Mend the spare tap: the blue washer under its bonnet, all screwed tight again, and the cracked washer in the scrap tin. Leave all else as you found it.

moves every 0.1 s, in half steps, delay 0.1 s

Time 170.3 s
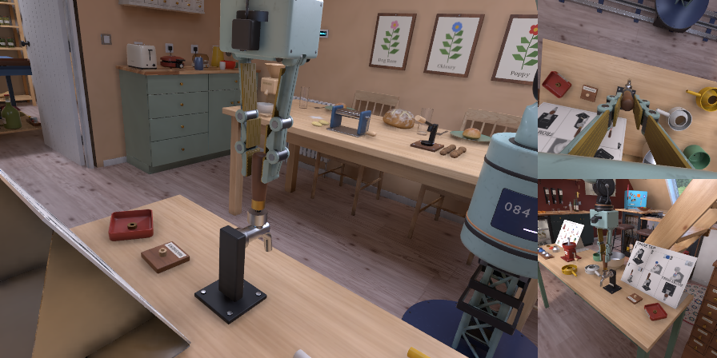C523 R500548383500600500580500440027e588398425

R500502500500584500500
R500502500500584500500
R500502500500586500500
R500502500500586500500
R500502500500584500500
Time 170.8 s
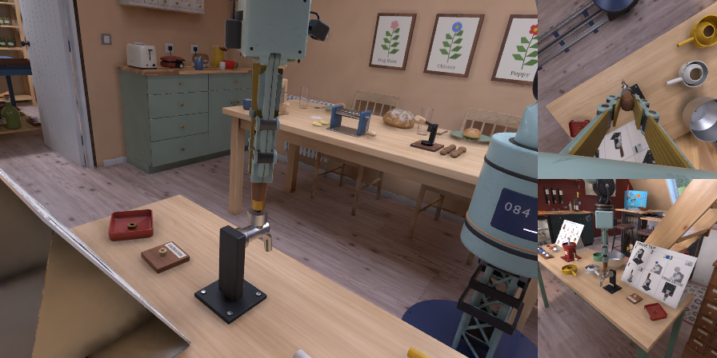C523 R500548383500600500509500400027e588398425

R500502500500584500500
R500502500500584500500
R500502500500584500500
R500502500500584500500
R500502500500586500500
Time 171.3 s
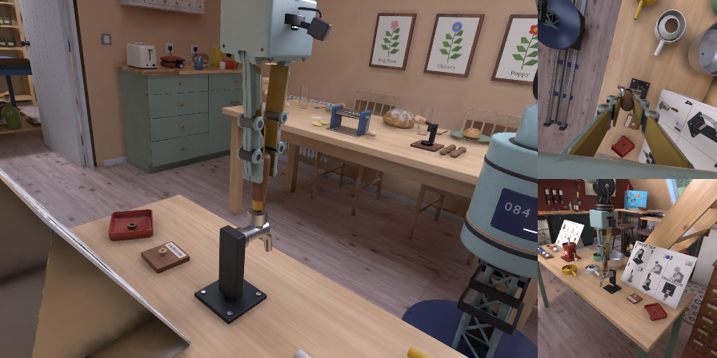C523 R500548383500600500438500422027e588398425

R500502500500586500500
R500502500500584500500
R500502500500584500500
R500502500500584500500
R500502500500574500500
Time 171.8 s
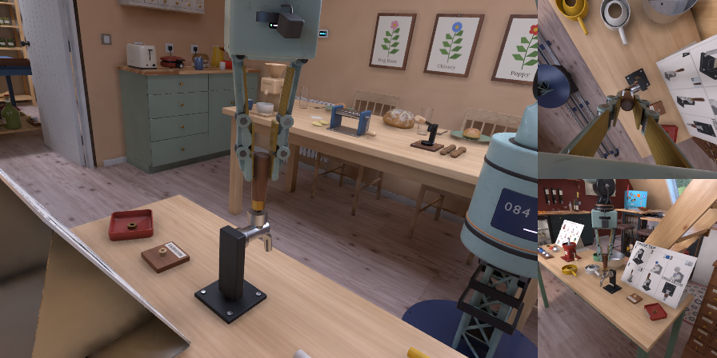C523 R500548383500600500401500487027e588398425

R500502500500544500500
hold
R500502500500502500500
hold
hold
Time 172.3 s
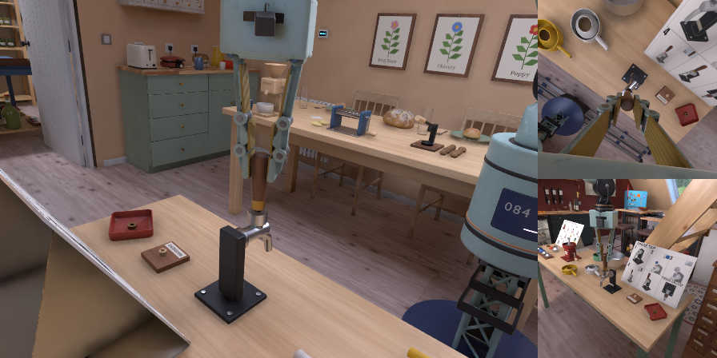C523 R500548383500600500403500522027e588398425

R500502500500498500513
hold
hold
hold
R500498500500490500500
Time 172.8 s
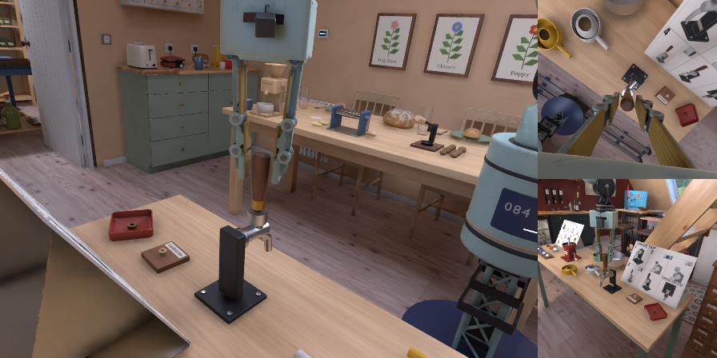C523 R500549383500600500402500522040e588398425

R500500500500460500500
R500500500500430500500
R500500500500416500500
R500500500500414500500
R500500500500416500500
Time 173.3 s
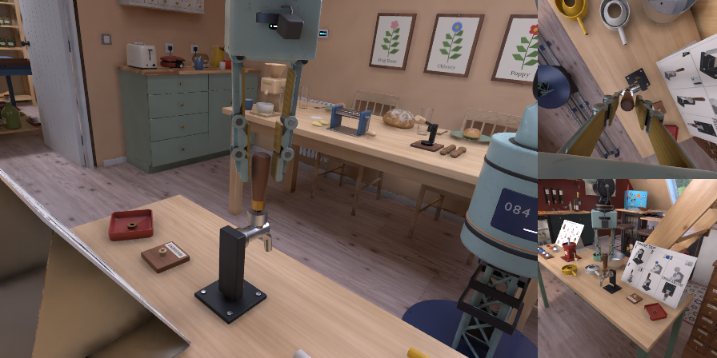C523 R500549383500600500404500473040e588398425

R498500499500414500500
R500500500500414500500
R500500500500414500500
R500500500500416500500
R500498500500416500500
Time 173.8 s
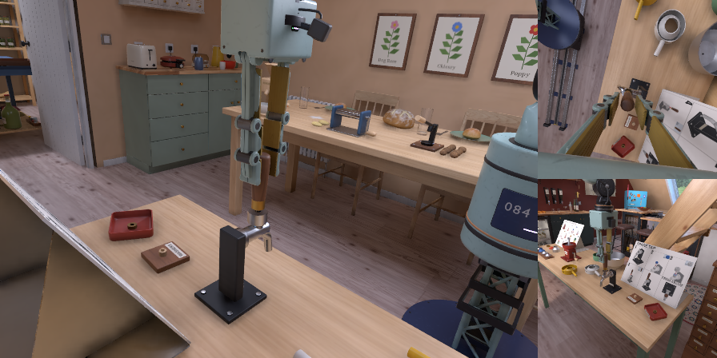C523 R500549383500600500450500413040e588398425

R500500500500416500500
R500500500500416500500
R500500500500414500500
R500500500500414500500
R500500500500416500500
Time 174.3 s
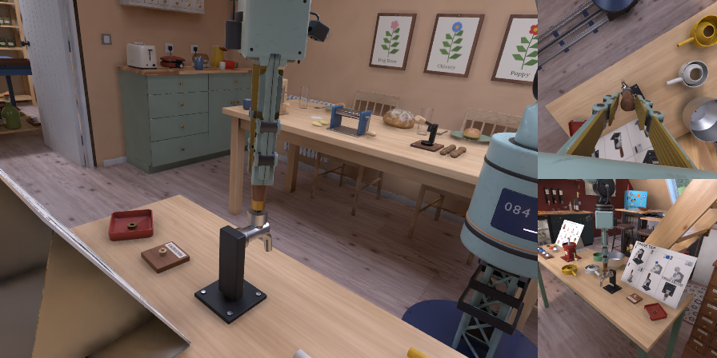C523 R500548383500600500524500403040e588398425

R500500500500416500500
R500500500500416500500
R500498500500414500500
R500500500500414500500
R500500500500416500500
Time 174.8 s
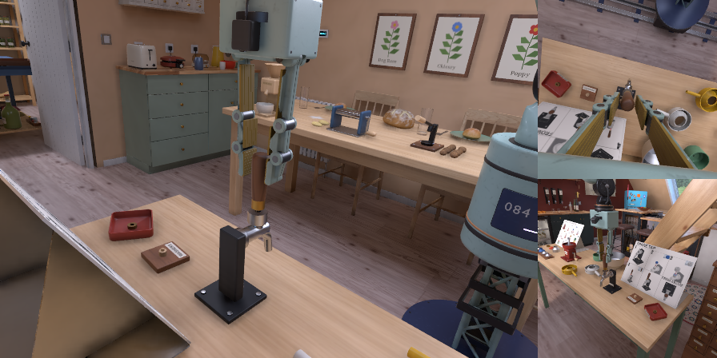C523 R500548383500600500585500447040e588398425

R500500500500416500500
R500500500500414500500
R500500500500414500500
R500500500500416500500
R500500500500416500500
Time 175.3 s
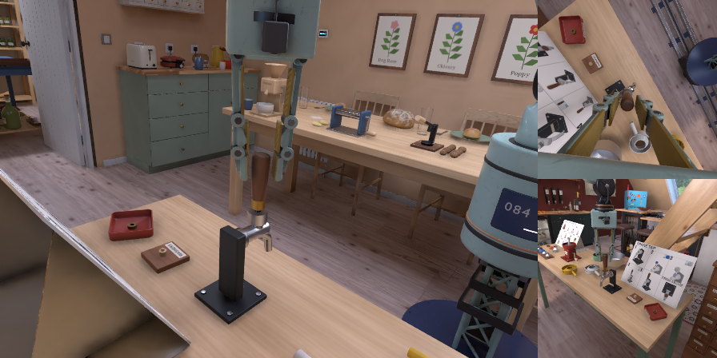C523 R500548383500600500599500514040e588398425

R500500500500416500500
R500500500500414500500
R498500499500414500500
R500500500500416500500
R500500500500416500500
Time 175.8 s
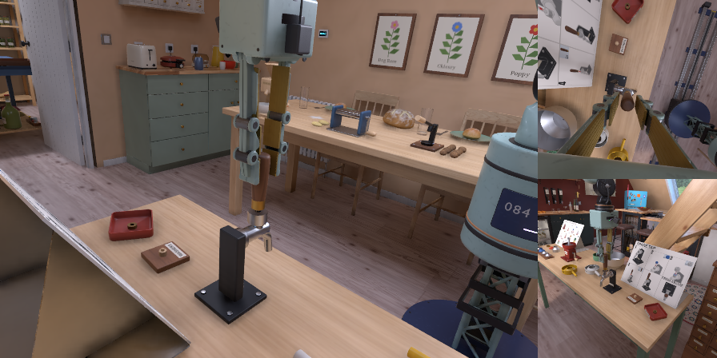C523 R500548383500600500562500579040e588398425

R500500500500416500500
R500500500498416499500
R500500500498440499500
R500500500500472500500
hold
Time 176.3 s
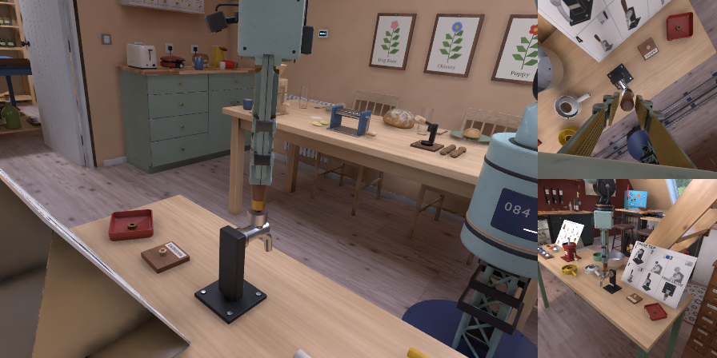C523 R500548383501600500494500600040e588398425

R500500500500500500460
hold
R500500500
hold
hold
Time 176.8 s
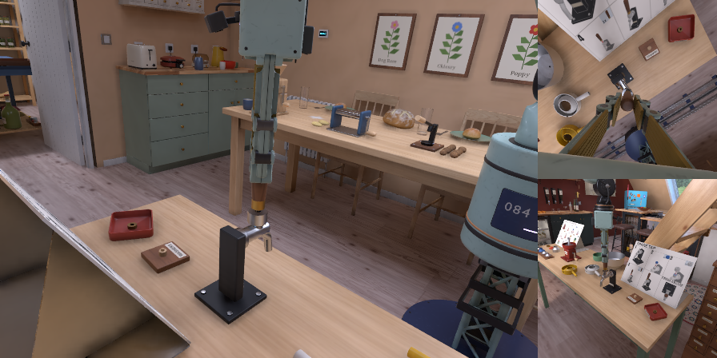C523 R500548383500600500493500600028e588398425

hold
R500500500500502500500
R500500500500526500500
R500500500500558500500
R500500500500578500500
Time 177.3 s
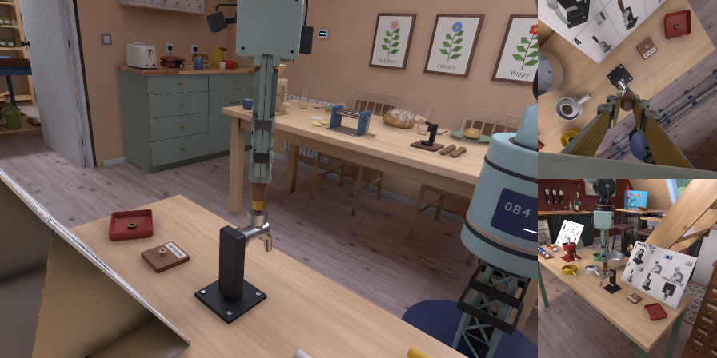C523 R500548383500600500505500600027e588398425

R500500500500584500500
R500500500500584500500
R500500500500584500500
R500500500500584500500
R500500500500586500500
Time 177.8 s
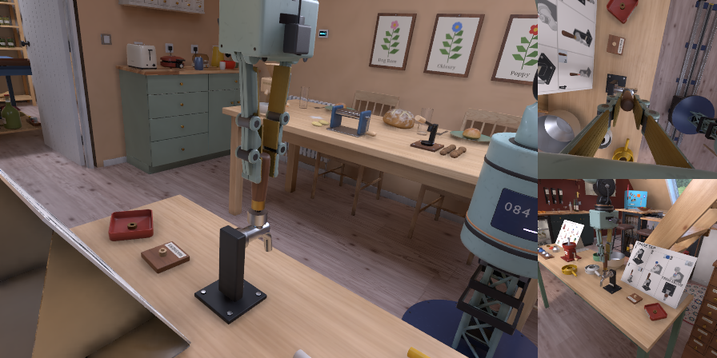C523 R500548383500600500572500569027e588398425

R500500500500586500500
R500500500500584500500
R500500500500584500500
R500500500500584500500
R500500500500584500500
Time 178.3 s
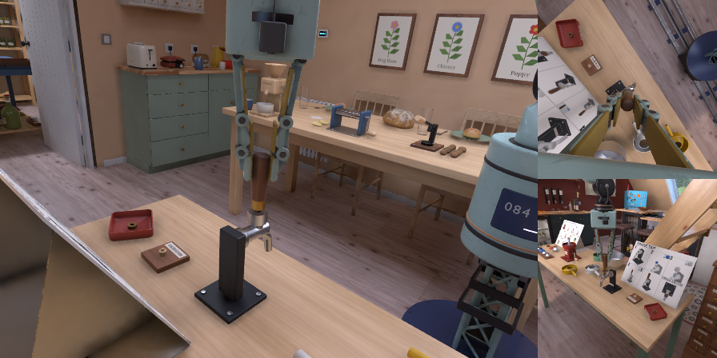C523 R500548383500600499600500499027e588398425

R500500500501584498500
R500500500501584498500
R500500500500584500500
R500500500500586500500
R500500500500586500500
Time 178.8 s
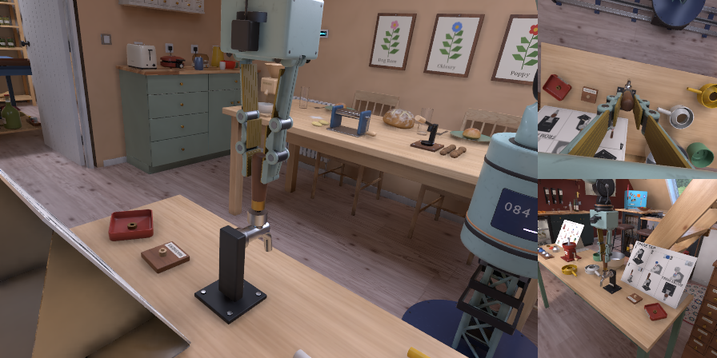C523 R500548383500600500572500431027e588398425

R500500500500584500500
R500500500500584500500
R500500500500584500500
R500500500500584500500
R500500500500584500500
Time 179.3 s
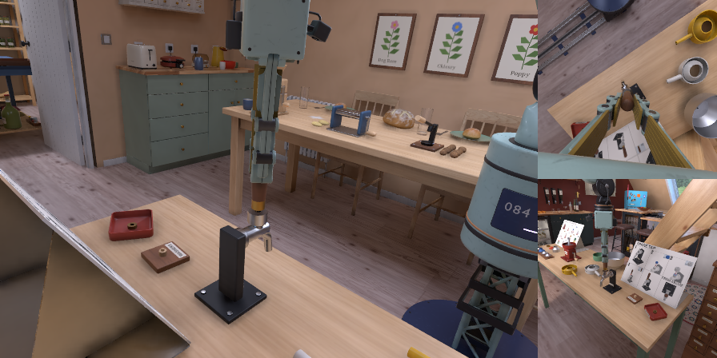C523 R500548383500600500504500400027e588398425

R500500500500586500500
R500500500500584500500
R500500500500584500500
R500500500500584500500
R500500500500586500500
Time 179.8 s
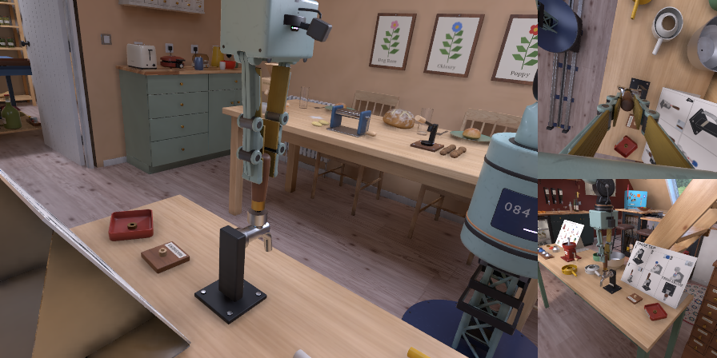C523 R500548383500600500434500425027e588398425

R500500500500584500500
R500500500500584500500
R500500500498584499500
R500500500500584500500
R500500500500584500500
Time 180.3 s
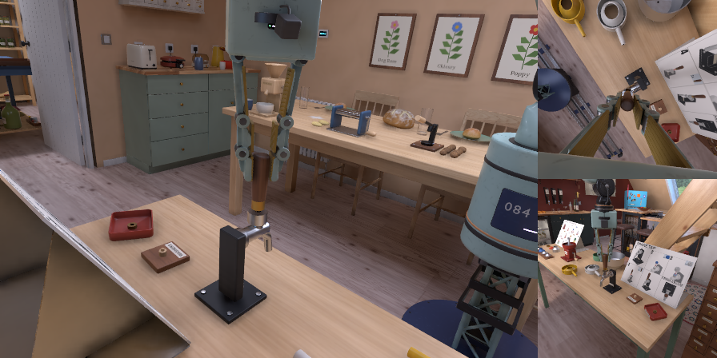C523 R500549383500600500401500484027e588398425

R500500500500582500500
R500500500500554500500
R500500500500522500500
hold
hold
